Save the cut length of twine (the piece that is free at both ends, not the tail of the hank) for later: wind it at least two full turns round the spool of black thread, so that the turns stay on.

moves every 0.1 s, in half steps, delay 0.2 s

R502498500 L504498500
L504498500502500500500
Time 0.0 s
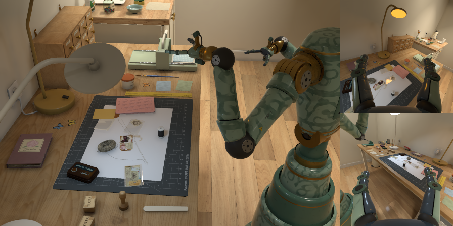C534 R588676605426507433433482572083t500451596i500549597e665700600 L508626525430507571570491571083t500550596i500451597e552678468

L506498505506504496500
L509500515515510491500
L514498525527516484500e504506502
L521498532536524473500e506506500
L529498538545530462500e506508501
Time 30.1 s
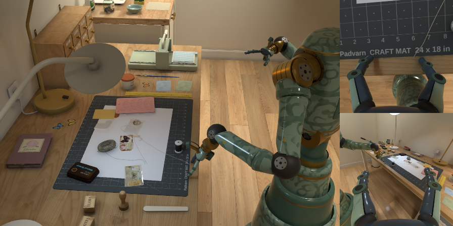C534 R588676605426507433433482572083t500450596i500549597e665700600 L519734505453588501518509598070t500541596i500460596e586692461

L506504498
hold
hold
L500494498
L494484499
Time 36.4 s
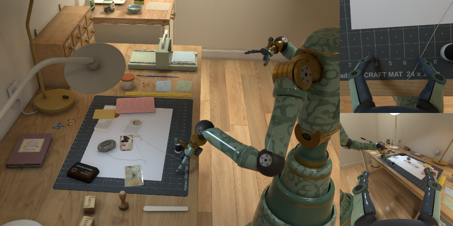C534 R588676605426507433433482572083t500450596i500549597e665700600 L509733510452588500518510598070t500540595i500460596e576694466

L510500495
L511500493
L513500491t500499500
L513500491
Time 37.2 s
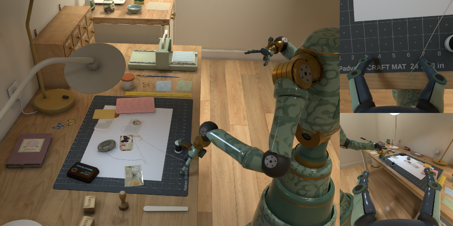C534 R588676605426507433433482572083t500450596i500549597e665700600 L513733507452588500518510598071t500541595i500460596e580693464

L509500493t500498501
L507500493e501492494
L508500495
hold
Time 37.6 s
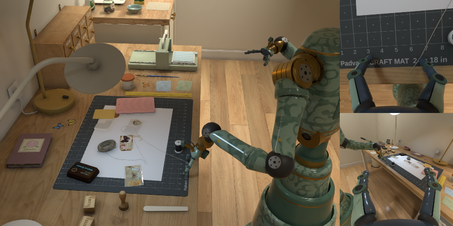C534 R588676605426507433433482572083t500450596i500549597e665700600 L515733506452588500518509598071t500541595i500460596e582693463

hold
Lt500498500
hold
Lt500496498i500504496
L502492498t500491493i500512489
L502486498500500498500t500488489
L500486500501500494500t500490491i500510492
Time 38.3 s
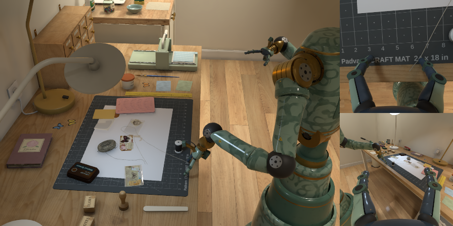C534 R588676605426507433433482572083t500450596i500549597e665700600 L516733506452588500518509598070t500541595i500460596e582692462

L500490502503500488500t500492495i500510497
L504492504502500482500t500492499i500510499
L506494505502502480500t500486499i500512499
L507496509504502480500t500490500i500506500
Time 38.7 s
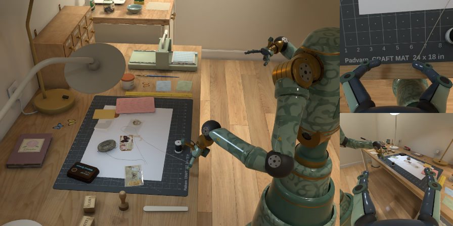C534 R588676605426507433433482572083t500450596i500549597e665700600 L516731506457590501518508598041t500527585i500475585e580691462

L507498509504500480500t500495500i500505500
L509498509502500478500t500501500i500501499
L509500509500500478500t500503499i500506498
L507502507498498480500t500499500i500503500
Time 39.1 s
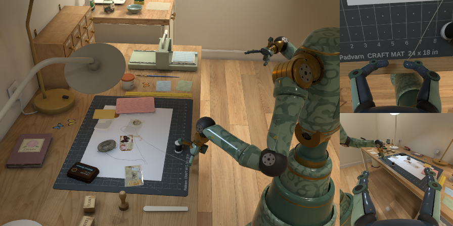C534 R588676605426507433433482572083t500450596i500549597e665700600 L517731507471596504519502598020t500515585i500484585e576690463

L507506507498498480500t500496500
L509510509496498480500t500498500i500502500
L507512509497498482500t500497499i500505498
L507512507497500484500t500500499i500502499
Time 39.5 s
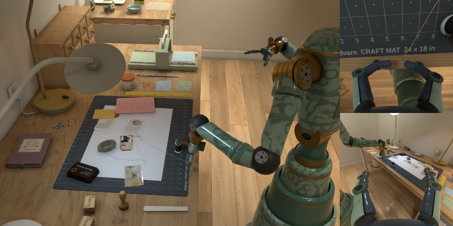C534 R588676605426507433433482572083t500450596i500549597e666700600 L519732509487599503519500598016t500515584i500488585e571691465

L506510505497500486500t500497499i500504498
L504506504t500499500i500497501
Lt500499501
hold
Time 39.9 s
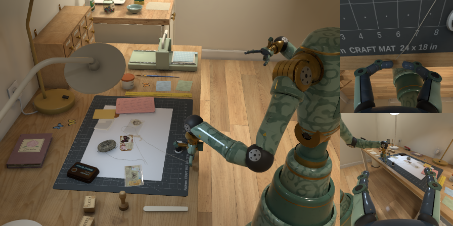C534 R588676605426507433433482572083t500450596i500549597e666700600 L520734511499600500518500598011t500513583i500491583e567691468

hold
L500504500
L500510502500498500500e494500502
L500510502
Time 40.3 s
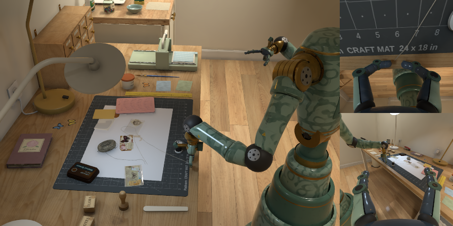C534 R588676605426507433433482572083t500450596i500549597e666700600 L520735511500600500518500598013t500512584i500489584e567692469

L500506500502500500500
L502504498
L502504498
hold
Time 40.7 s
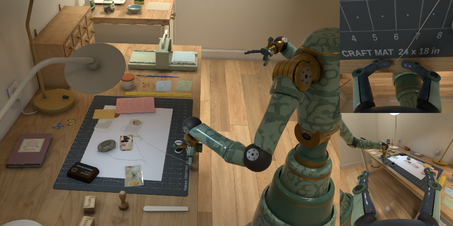C534 R588676605426507433433482572083t500450596i500549597e665700600 L520737512500600500517500598013t500512584i500488584e567692469

hold
hold
L502500500498500500500
hold
L502500500
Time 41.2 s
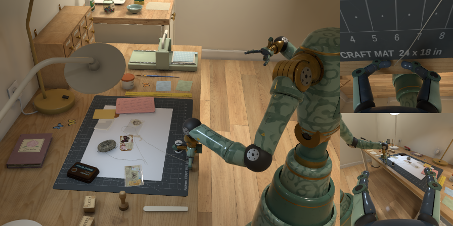C534 R588676605426507433433482572083t500450596i500549597e666700600 L520738512500600501517499598013t500512584i500488584e567692469

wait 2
L502502500t500495501i500504501
hold
L500502498i500504501
L500502498t500497500i500505500
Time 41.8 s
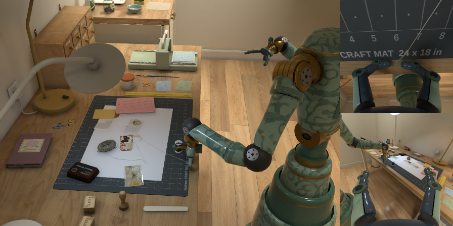C534 R588676605426507433433482572083t500450596i500549597e665700600 L520738512500600500517500598012t500511584i500488584e567692469

Li500505500
Lt500498500
Lt500497501i500504501
Li500504501
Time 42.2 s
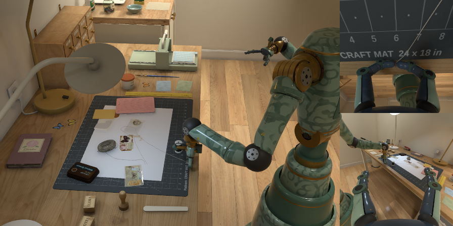C534 R588676605426507433433482572083t500450596i500549597e665700600 L520738512500600500517500598001t500506584i500494584e566692470

Lt500497501i500504501
Lt500496500i500505500
Li500505500
Lt500496500
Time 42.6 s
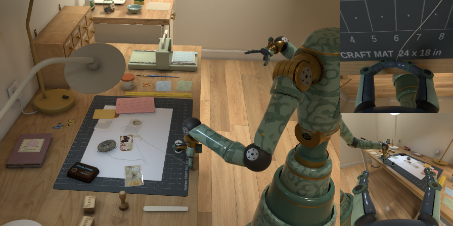C534 R588676605426507433433482572083t500450596i500549597e665700600 L520738512500600500517500598000t500503584i500496585e566692469

Lt500495500i500506500
Li500501499
Lt500498498i500505497
Lt500496496i500508495
L502502496
L504498498
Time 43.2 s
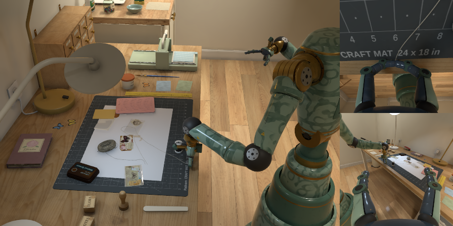C534 R588676606426507433433482572083t500450596i500549597e665700600 L520737512500600500518500598000t500502585i500496586e566692470

L508498497
L512496495i500507496
L516496495t500496497
L518498495
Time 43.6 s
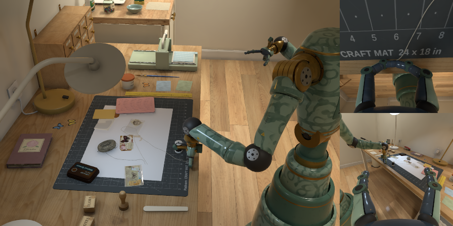C534 R588676605426507433433482572083t500450596i500549597e665700600 L520737512500600500517500598000t500503585i500497585e567692469

L518498495
L518498495
L516498495
L512500495
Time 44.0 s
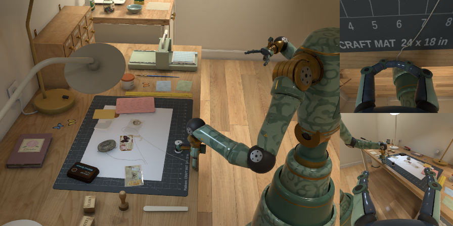C534 R588676605426507433433482572083t500450596i500549597e666700600 L523737511500600500517500598000t500503585i500497585e569692467

hold
L504498500
hold
hold
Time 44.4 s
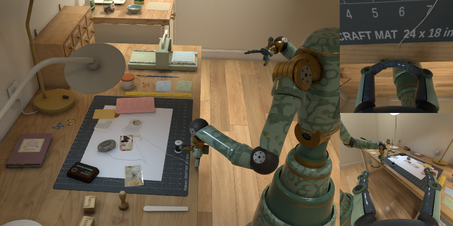C534 R588676605426507433433482572083t500450596i500549597e666700600 L526737510500600500517500598000t500503585i500497585e571692466

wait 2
Lt500496497i500506496
Lt500502498i500500498
Lt500508499i500493499
Lt500510500i500491500
Lt500507500
hold
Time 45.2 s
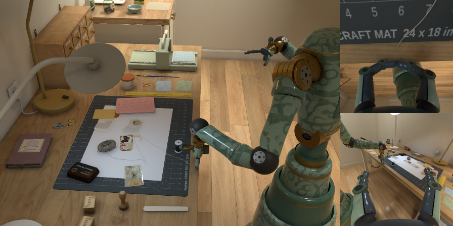C534 R588676605426507433433482572083t500450596i500549597e665700600 L526737510500600500517500598003t500508584i500494584e571692466

Li500498500
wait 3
Lt500499500i500501500
hold
L500498498502500502500
L498496500
L494494500
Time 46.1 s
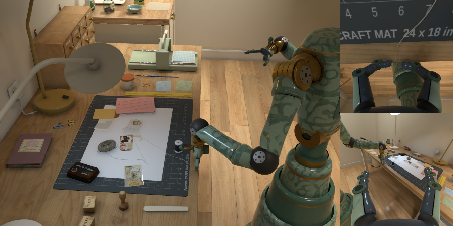C534 R588676605426507433433482572083t500450596i500549597e665700600 L526737510500600500517500598013t500512584i500488585e571692466

L486494501
L482496501
L482498503
L486500501
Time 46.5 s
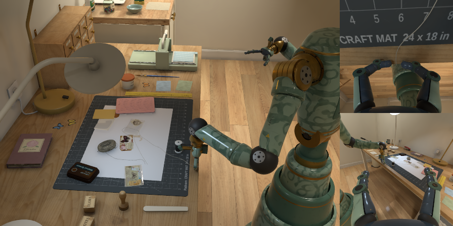C534 R588676605426507433433482572083t500450596i500549597e665700600 L524737510500600501517500598012t500512584i500489585e570692467

L492500501
L498500500
hold
hold
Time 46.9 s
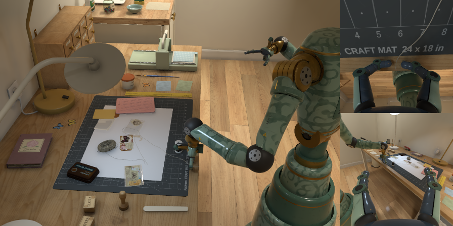C534 R588676605426507433433482572083t500450596i500549597e665700600 L520737511500600501517500598012t500512584i500489585e568692468

L500500500
L498502502
L498504502498500500500
L500504500
L502500498500500500500
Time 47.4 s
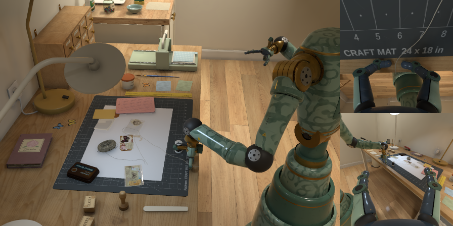C534 R588676605426507433433482572083t500450596i500549597e666700600 L520737511500600501517500598012t500512584i500489585e567692469

Li500499500
L502500500
hold
Lt500496501i500504501
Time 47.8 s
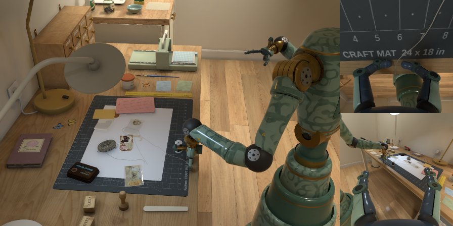C534 R588676605426507433433482572083t500450596i500549597e666700600 L520738511500600500518500598012t500512584i500489584e567692469

hold
L502500500t500496501
Lt500497500i500505500
Lt500497500i500505500
Lt500497500i500505500
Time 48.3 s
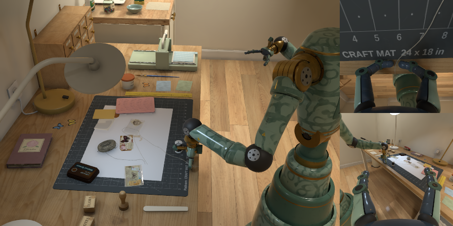C534 R588676605426507433433482572083t500450596i500549597e665700600 L520738511500600500517500598006t500508584i500491585e567692469

Lt500497500i500504500
Lt500497500i500505500
Lt500496500
Li500505500
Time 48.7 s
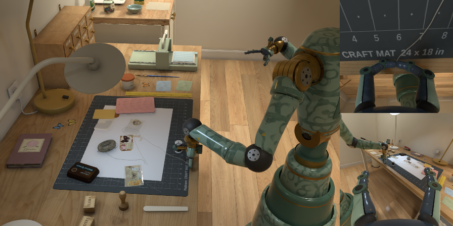C534 R588676605426507433433482572083t500450596i500549597e665700600 L520738511500600500517500598000t500505584i500497584e567692469

Lt500496500i500505500
Lt500495499
Lt500495499
Li500502499
Lt500497497i500505496
Lt500496496i500508495
L502500498
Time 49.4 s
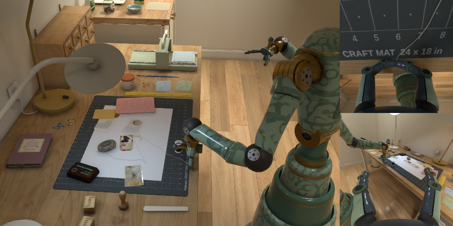C534 R588676606426507433433482572083t500450596i500549597e665700600 L520737511500600500518500598000t500503586i500497586e567692469

L502494498
L502486500i500507496
L500480500
L500472502
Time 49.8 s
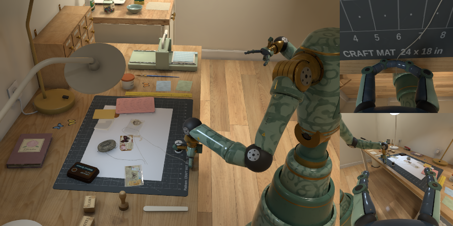C534 R588676605426507433433482572083t500450596i500549597e665700600 L520737511500600500517500598000t500503585i500497586e567692469

L498464504
L497460506
L497460508
L497466508
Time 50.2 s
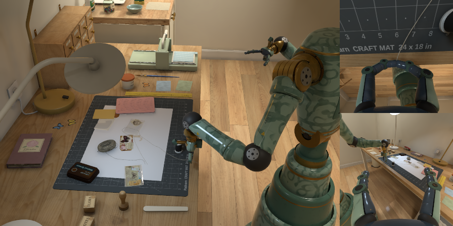C534 R588676605426507433433482572083t500450596i500549597e666700600 L519731512500600500517500598000t500503585i500497586e566691468

L497472508
L499482506
hold
hold
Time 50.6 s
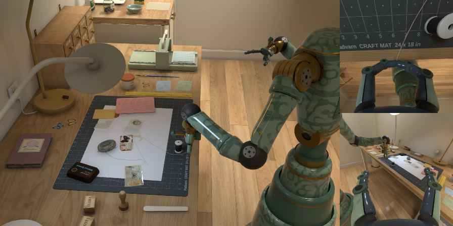C534 R588676605426507433433482572083t500450596i500549597e666700600 L518724514500600500517500598000t500503585i500497586e563689469

hold
L511498509500502494500e486486497
L520498522499504490500e476480498
L521498538499504492500e477498516
L520496550500504496500e483516536
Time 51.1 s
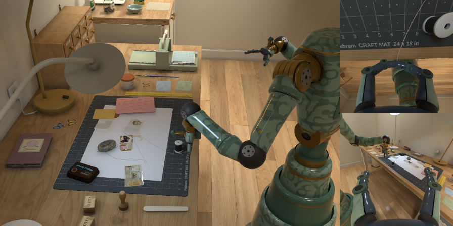C534 R588676605426507433433482572083t500450596i500549597e666700600 L519724515502600500518500598000t500503585i500497586e561688469

L513496561500506502500
L502496566503508510500
L492500567509508517500
L485502563514506525500
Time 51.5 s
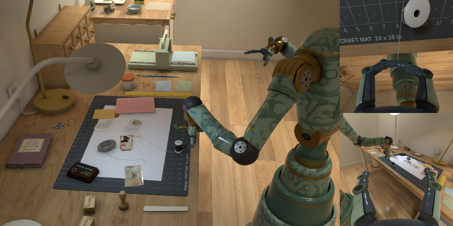C534 R588676605426507433433482572083t500450596i500549597e665700600 L522723525505600499522500598000t500503585i500497586e557689475

L480504554518502529500
L476504544522500528500
L471504537522498528500
L467504533521496530500
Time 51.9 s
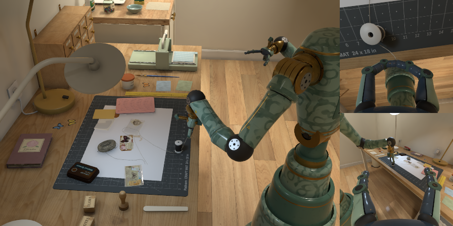C534 R588676605426507433433482572083t500450596i500549597e666700600 L519724539488599508526495596000t500503585i500497586e556693482

L460506529521494530500
L452506526519494531500
L439504519513496533500
L428504508509496533500
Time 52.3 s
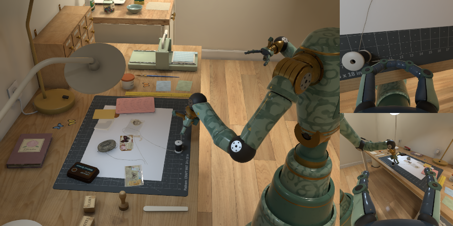C534 R588676605426507433433482572083t500450596i500549597e666700600 L511725547467592523526485595000t500503585i500497586e558696484

L425504492502496530500e487494511
L426506476494496527500e480488506
L430506458488498521500
L437506443481500516500
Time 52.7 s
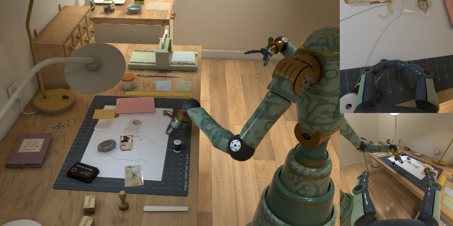C534 R588676605426507433433482572083t500450596i500549597e666700600 L495727549446580527526485595000t500504585i500497586e557696487

L450504432477500512500
L465502423474500506500
L483502417474498500500
L497504416474498496500e495470458
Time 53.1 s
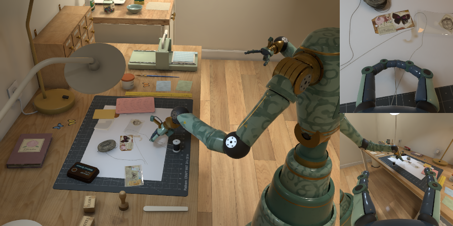C534 R588676605426507433433482572083t500450596i500549597e666700600 L481728538436575517527501596000t500504585i500497586e554693485

L513504419475498492500
L528502421477496488500
L542504426479494484500
L552504431480494482500
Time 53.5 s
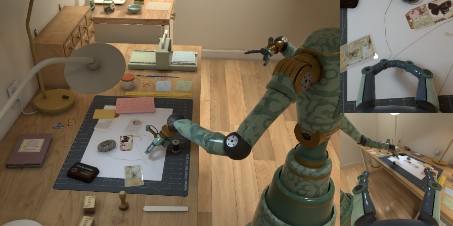C534 R588676605426507433433482572083t500450596i500549597e666700600 L480729519438578501526519595000t500504585i500497586e553687476

L563504441484494479500e518474456
L572504450486492477500e519476460
L579504463490492475500e521484468
L582502475494490474500e524490474
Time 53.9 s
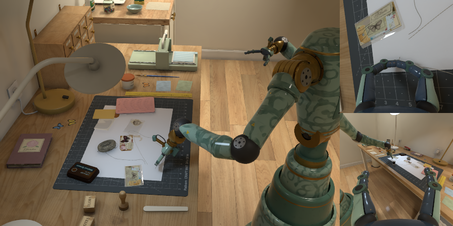C534 R588676605426507433433482572083t500450596i500549597e666700600 L491731505449585487526529592000t500504585i500497586e557681466

L585502489496492474500
L584502501500492474500
L579502513502492472500
L574500522501492470500
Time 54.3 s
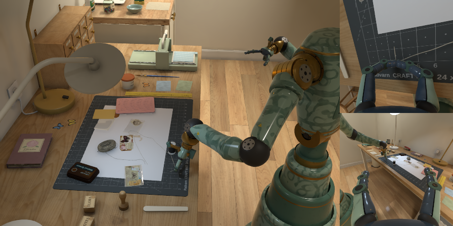C534 R588676605426507433433482572083t500450596i500549597e665700600 L506732499465591480525530592000t500504585i500497586e562679460

L569500530506494471500
L563500537508496475500e501514510
L560500547513498483500e505516512
L557502557519498488500e511524515
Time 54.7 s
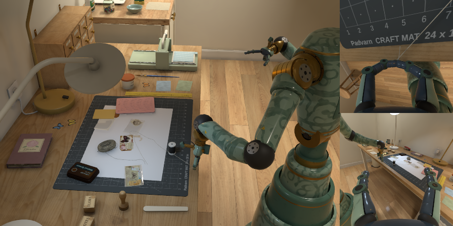C534 R588676605426507433433482572083t500450596i500549597e665700600 L525732503489597481526522594000t500504585i500497586e565681460

L550500568521498492500
L542500575524500494500
L529500580524500494500
L517498583524500494500
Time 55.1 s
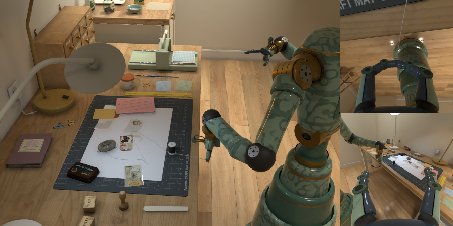C534 R588676605426507433433482572083t500450596i500549597e666700600 L537733516499600493526507596000t500504585i500497586e567686463

L505498584524500494500
L493498583522500496500
L482498578522500500500
L474496570521498508500
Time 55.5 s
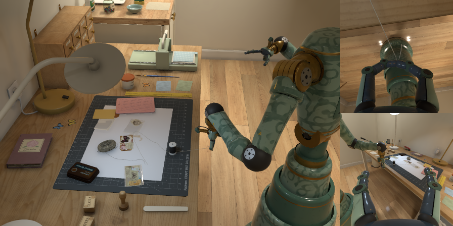C534 R588676605426507433433482572083t500450596i500549597e666700600 L541733534503599510526489596000t500504585i500497586e567694473

L467496561520494518500
L460496555520492524500
L450496552518492525500
L440496549516494523500e481504538
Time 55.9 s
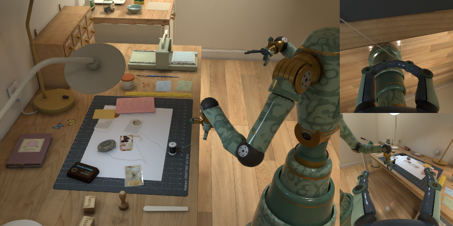C534 R588676605426507433433482572083t500450596i500549597e666700600 L535733550497597525526476594000t500504585i500497586e565699483

L429496540514492523500
L422496529510492525500
L419496517506492528500
L418494505504492528500
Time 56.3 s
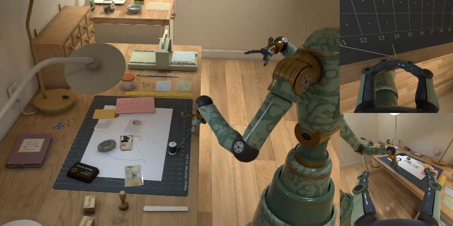C534 R588676606426507433433482572083t500450596i500549597e666700600 L521732561479591536525469592000t500504585i500497586e562700491

L419494489500492528500
L420494477496492526500
L425496466492494527500e478484498
L430496456490496525500
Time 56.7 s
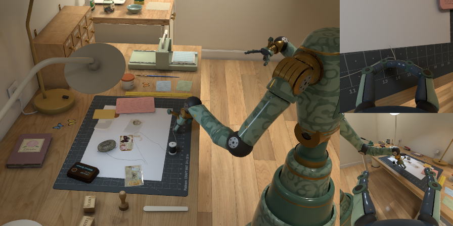C534 R588676606426507433433482572083t500450596i500549597e666700600 L505731563462584537526471592000t500504585i500497586e558699495

L439496445486496523500
L449496438484496519500
L463496439483498515500
L475496446485500511500
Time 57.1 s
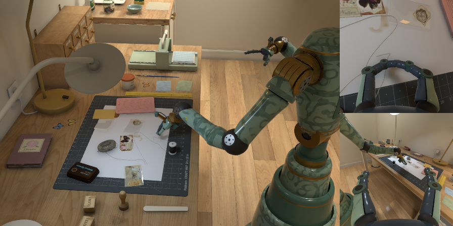C534 R588676605426507433433482572083t500450596i500549597e666700600 L487731553443577529526484595000t500503585i500498586e554696494

L484498455487500507500t500496497i500506496
L491498469490500503500
L499498482
L501498494i500505497
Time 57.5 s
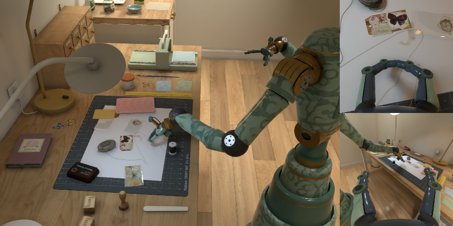C534 R588676605426507433433482572083t500450596i500549597e666700600 L480730541436574520527497596000t500504585i500497586e553694489

Lt500497498
hold
Li500504497
Lt500497497
hold
L502496500t500498497i500504497
Lt500498498
hold
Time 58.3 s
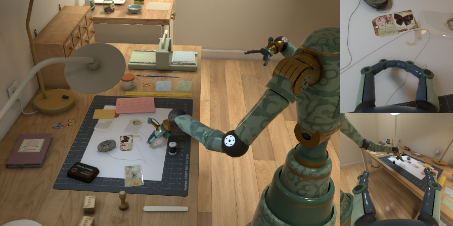C534 R588676605426507433433482572083t500450596i500549597e666700600 L480730539436575518527499596000t500504585i500497585e553693487

hold
L535486515498494500500t500499499i500502498e506504498
L571474530498488496500t500504499i500497499
L579476534498488496500t500509500i500491500
L571486530498490496500t500509500i500490500
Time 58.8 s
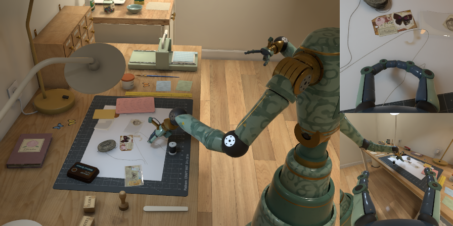C534 R588676605426507433433482572083t500450596i500549597e666700600 L481730540436575518526500597000t500504584i500497585e553693487

L560492527500490496500
L552494522500492496500t500502500
L542496517500494496500i500499500
L531498513500494496500t500499500e505506512
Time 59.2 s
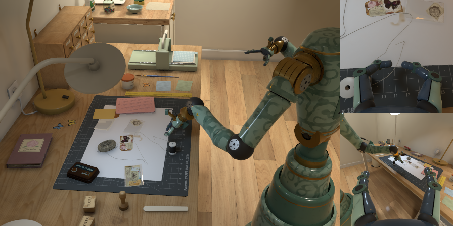C534 R588676605426507433433482572083t500450596i500549597e666700600 L498726547437577510517500599014t500513584i500488585e558698489

L519500506
hold
Lt500499500i500501500
hold
